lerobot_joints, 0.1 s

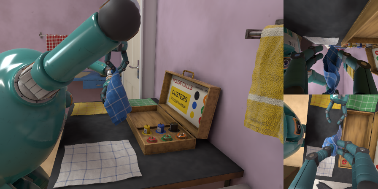R joints 150 84 -83 124 135 -78 76, 349 -107 302, 2 35 -94, 100 -4 0, 0, tips 0 4 144, 12 23 145, -12 19 145. L joints 97 76 -76 121 -38 41 22, 382 27 122, -24 -82 -52, 96 -28 -1, 37, tips 0 27 145, 12 -27 146, -12 -27 146. Torso joints 389. Base. Camera 80 -899 413, 44 86 -25, 89 -45 2
{"right_j1.pos": 149.8, "right_j2.pos": 83.7, "right_j3.pos": -83.2, "right_j4.pos": 123.7, "right_j5.pos": 134.6, "right_j6.pos": -78.2, "right_j7.pos": 75.9, "right_grip.pos": 0, "right_thumb_x.pos": 0.0, "right_thumb_y.pos": 3.9, "right_thumb_z.pos": 143.6, "right_index_x.pos": 11.5, "right_index_y.pos": 22.8, "right_index_z.pos": 145.4, "right_middle_x.pos": -11.5, "right_middle_y.pos": 19.1, "right_middle_z.pos": 145.4, "left_j1.pos": 97.0, "left_j2.pos": 76.4, "left_j3.pos": -75.6, "left_j4.pos": 121.2, "left_j5.pos": -38.3, "left_j6.pos": 41.4, "left_j7.pos": 21.8, "left_grip.pos": 29, "left_thumb_x.pos": 0.0, "left_thumb_y.pos": 26.9, "left_thumb_z.pos": 144.9, "left_index_x.pos": 11.5, "left_index_y.pos": -27.4, "left_index_z.pos": 146.3, "left_middle_x.pos": -11.5, "left_middle_y.pos": -27.2, "left_middle_z.pos": 146.3, "t1.pos": 388.5, "forward.pos": 0.0, "left.pos": 0.0, "turn_left.pos": 0.0}

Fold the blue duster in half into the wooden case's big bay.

{"right_j1.pos": 149.8, "right_j2.pos": 83.7, "right_j3.pos": -83.2, "right_j4.pos": 123.7, "right_j5.pos": 134.6, "right_j6.pos": -78.2, "right_j7.pos": 75.8, "right_grip.pos": 0, "right_thumb_x.pos": 0.0, "right_thumb_y.pos": 4.7, "right_thumb_z.pos": 143.3, "right_index_x.pos": 11.5, "right_index_y.pos": 22.6, "right_index_z.pos": 145.8, "right_middle_x.pos": -11.5, "right_middle_y.pos": 18.3, "right_middle_z.pos": 145.4, "left_j1.pos": 96.1, "left_j2.pos": 73.5, "left_j3.pos": -74.0, "left_j4.pos": 117.7, "left_j5.pos": -36.1, "left_j6.pos": 43.3, "left_j7.pos": 19.1, "left_grip.pos": 33, "left_thumb_x.pos": 0.0, "left_thumb_y.pos": 30.3, "left_thumb_z.pos": 145.7, "left_index_x.pos": 11.5, "left_index_y.pos": -29.1, "left_index_z.pos": 147.0, "left_middle_x.pos": -11.5, "left_middle_y.pos": -28.9, "left_middle_z.pos": 146.9, "t1.pos": 388.5, "forward.pos": 0.1, "left.pos": -0.1, "turn_left.pos": 0.0}
